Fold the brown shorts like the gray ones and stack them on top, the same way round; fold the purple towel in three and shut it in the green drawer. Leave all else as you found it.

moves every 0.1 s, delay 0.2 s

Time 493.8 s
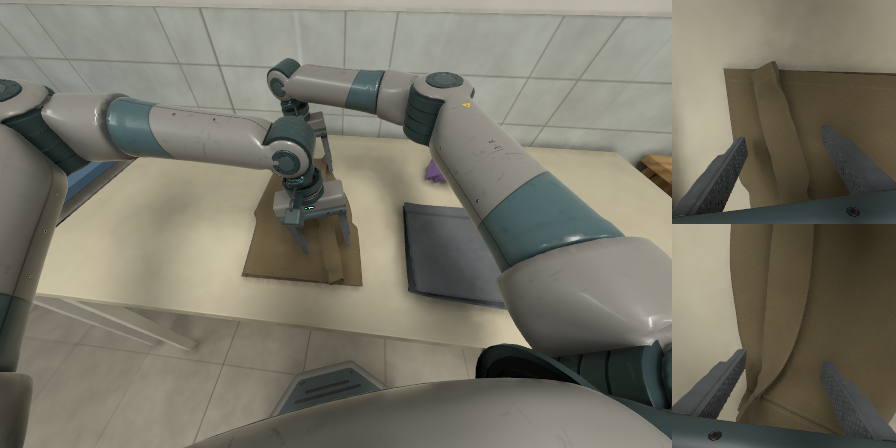C550 R486616398520598502402520492090e546546353 L496615327519598501402520492090e400539321 E488550

R537501500 L538501501e536500512
R536499500 L537500501
R534499500 L535499501
R532498500 L534499501
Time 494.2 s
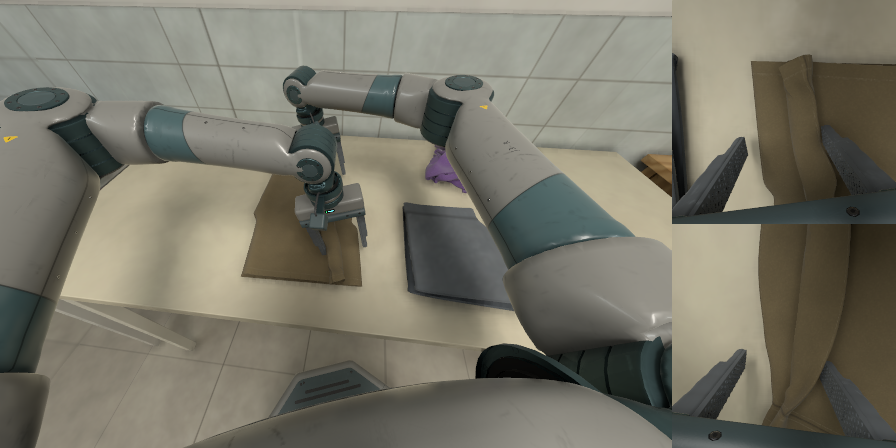C550 R497617398521598502402521492090e557546353 L508617328521598502402521492090e410540325 E488550

R530498500 L532498501
R527498500 L529499500
R524498500e517498499 L526498500
R521495500 L522496500
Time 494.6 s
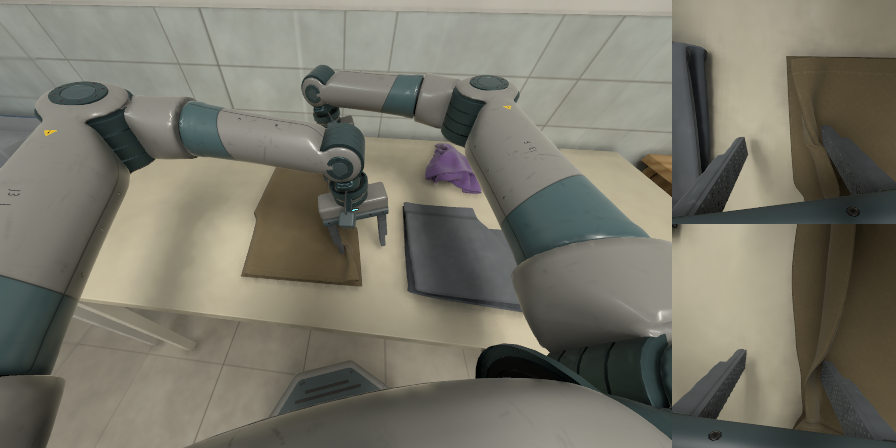C550 R507617398520598502402521492090e566546353 L518617328520598502402521492090e420540327 E488550

R518492500 L518492500
R515487500 L515487500
R512484500 L512484500
R508486500 L508487500
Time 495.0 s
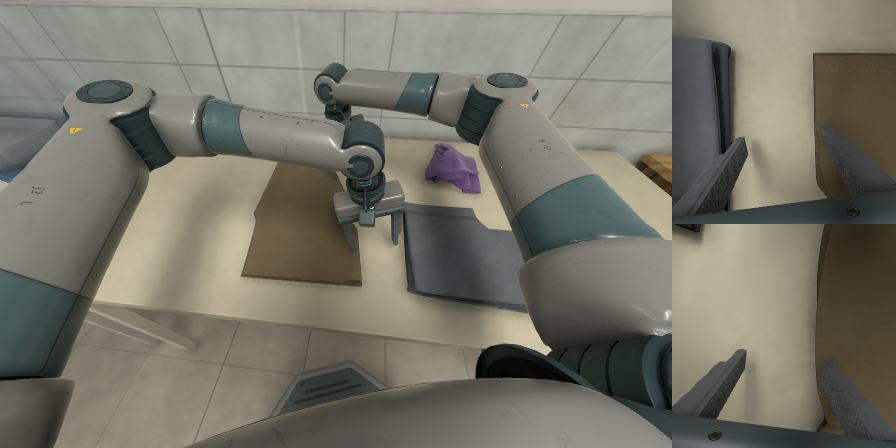C550 R513615398520598502402521492090e572545352 L525615329521598502402521492090e427540328 E488550

R504491499 L504492500
hold
hold
hold
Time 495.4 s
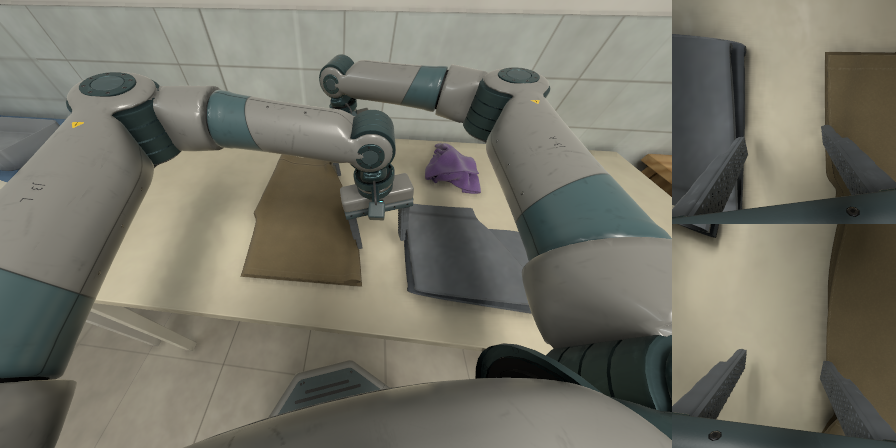C550 R516612399520598502402521492090e574543352 L527612329521598502403521492090e428538328 E488550

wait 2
R505495496501498500500 L494496501500504501500
R510490494501495501503 L488493504500507502500
R516485492501492503500 L483490507500511503500
R519483490501491503500 L481489508501513503497
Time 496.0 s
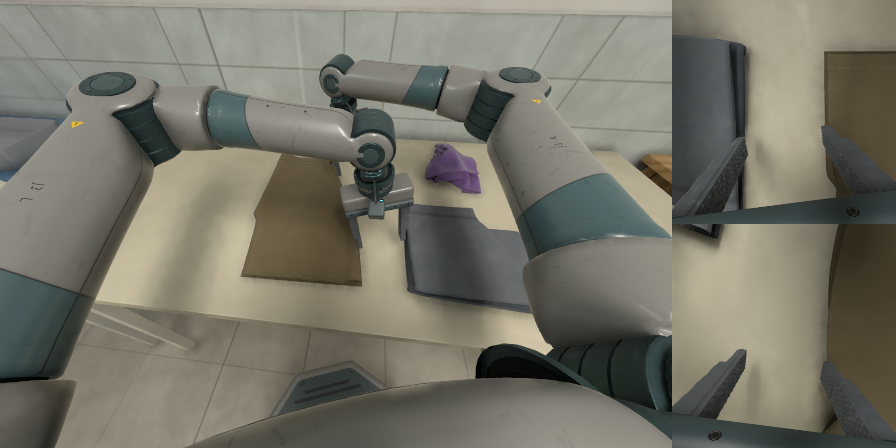C550 R517610398520598503403520489093e575543351 L525611330520598501402520497090e428538328 E488550

R522482489501489504500 L479488508501514503500
R523481488501489504503 L477488509501515503500
R525481486501488504500 L475487510501517504500
R526481485501487504500 L473487511501518504500
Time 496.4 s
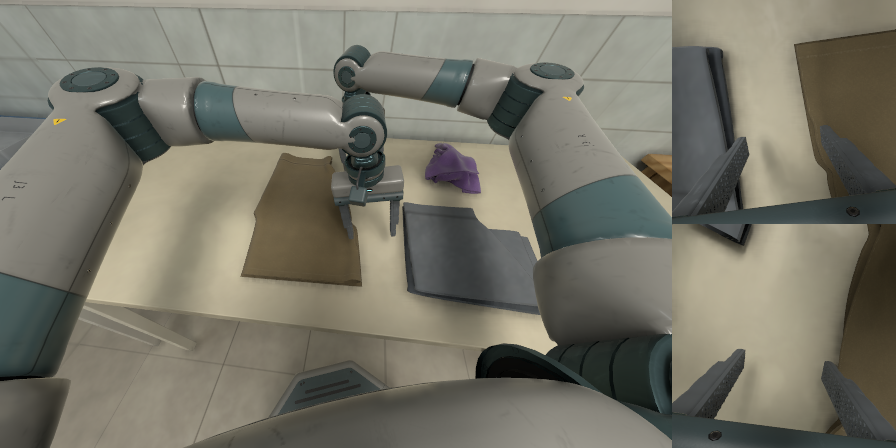C550 R523606395516599506404517480096e587541348 L519608333517599499402517510087e424536327 E488550

R528482483502486504500e542492483 L472488512501519504500
R530483482502486505504e544495481 L471490512501519504497
R532487481501485505500e546497478 L470492513501520505500
R533491479501485505500e545502477 L468494512501521505500
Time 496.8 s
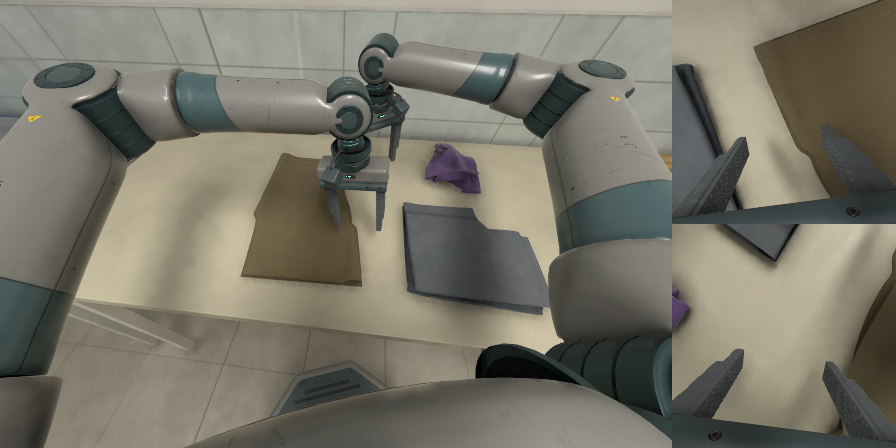C550 R532600390510599511407513466100e600538343 L511604337512599497406513530084e419535326 E488550

R534495478501484505500e545506475 L467497513501522504500
R534496476501483504500 L466498513501523503497
R534498475501482504500 L465499513502523502500
R535499473500482504504 L465500513502524501500e478503494
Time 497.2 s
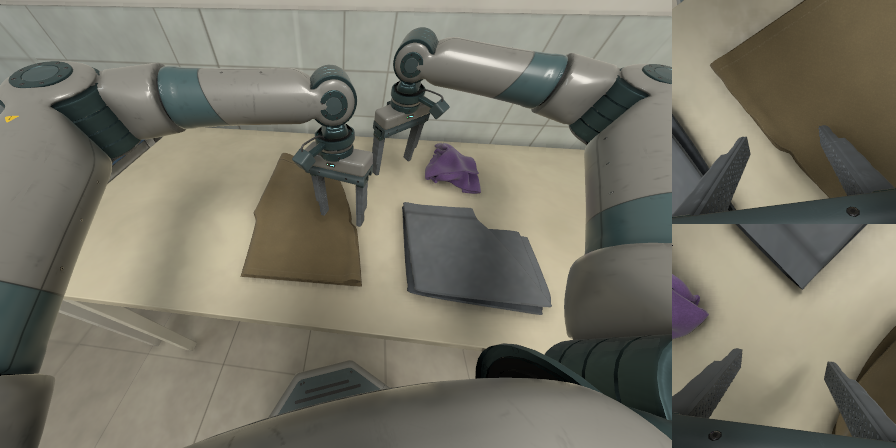C550 R543598384502599513414508450100e616539334 L501603341507600496415508552081e413535325 E488550

R536499471500482504500 L465500513502524501500
R536499470500482504500 L465500513502524501496
R536499468501482504500 L465500513502524502500
R536499468501482504500 L465501513502524502500
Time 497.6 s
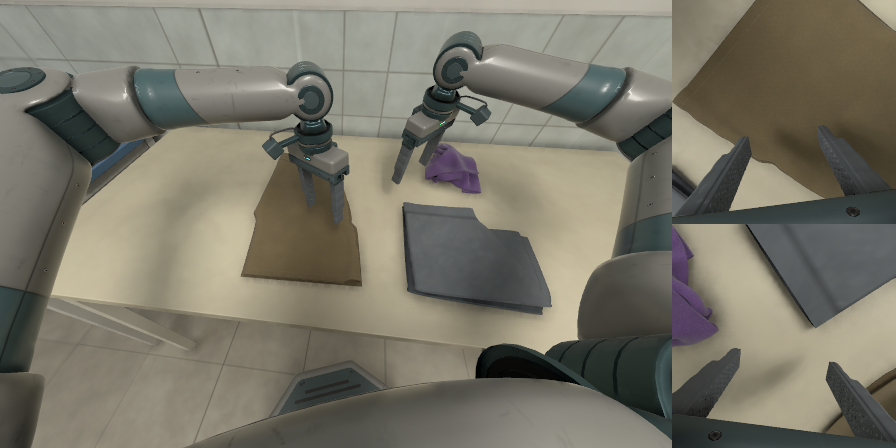C550 R554598375495599514425505434104e630542323 L490603346505600496432506573077e405536323 E488550

R536498467501482505500 L464501513502524502500
R536499467500482505504 L465501513502524501496
R536499467500483504500 L465501513502523501500
R536499467500483504500 L466502512502522501500
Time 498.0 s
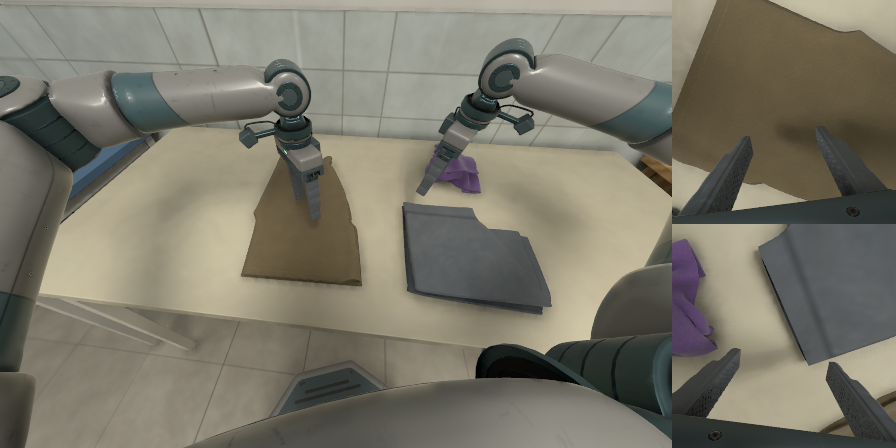C550 R566598365487598513440503420104e643546308 L479604351503600497454504589073e398537321 E488550

R536499467501483504500 L468502512502522501500
R536499468501484504500 L469502511502521501497
R535499469501485503500 L470502511502520502500
R534499470500485503500 L470502511502519502500e486502493
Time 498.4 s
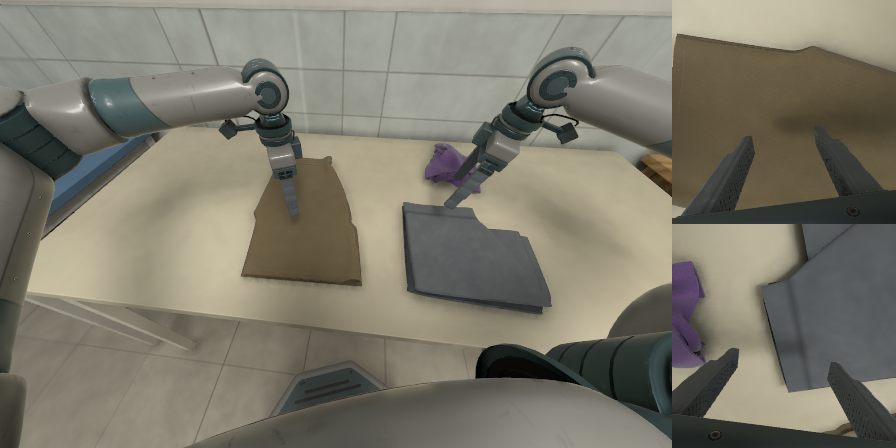C550 R578598355480597511456501410108e653548292 L469604355501600498477502597070e391539318 E488550

R533500471500486504500 L472504510501518501500e487501493
R533501472501487505500 L473506510501516500500e488504494
R533504473501488505500 L475509509500514500500
R532506474501488505500 L477511509500512500500
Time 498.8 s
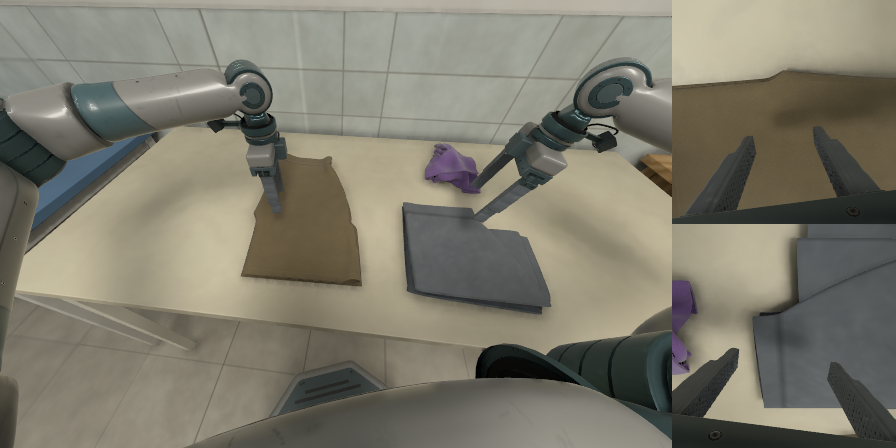C550 R589598346474596508471500404108e659550276 L460606359500600500497500600070e386540316 E488550

R530508476501489505500 L478512508500510500500
R526508479501490504500e507507466 L481512507501509500500
R518505485e505506478 L487509505501507500500
R510502491
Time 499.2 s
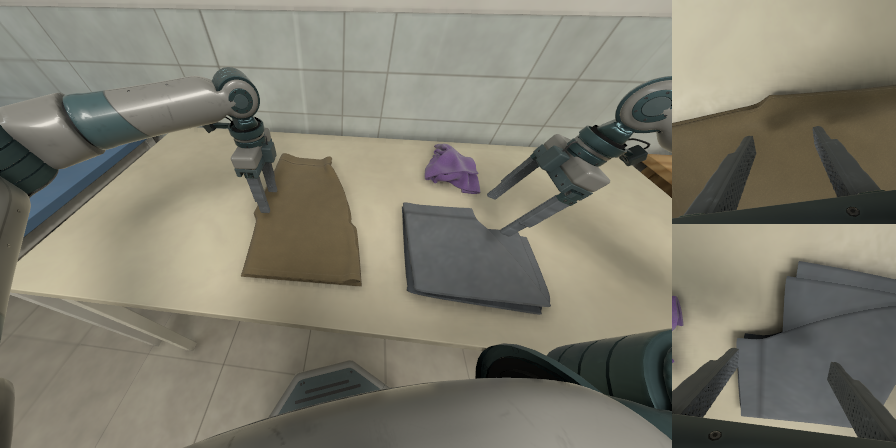C550 R599601338468594506484500401108e662552262 L453610362500600499510501600070e383544314 E488550

hold
hold
R499499499500500500500 L499499499
hold
